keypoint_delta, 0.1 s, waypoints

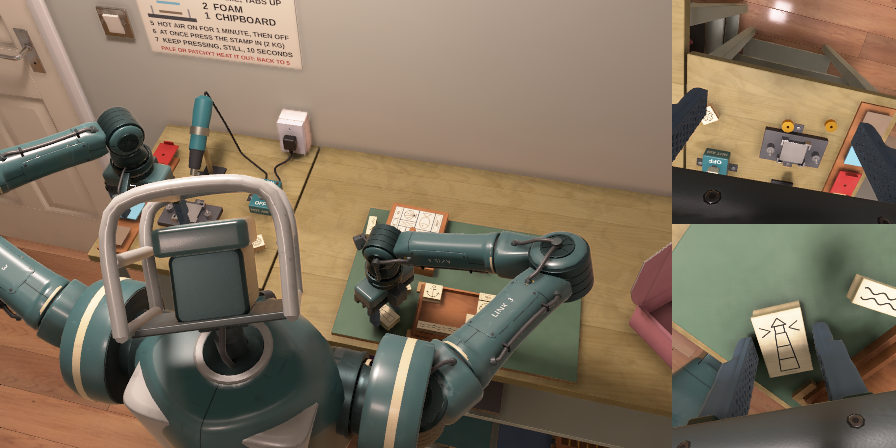R 26 1147 735, 0 100 1, 74 0 67, 43. L -392 945 831, 0 100 0, -96 0 27, 110. Base. Camera 1183, -5 77 64, 100 6 0

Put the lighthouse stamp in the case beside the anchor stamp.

R500499500511500510489500490 L500500500 B500500500
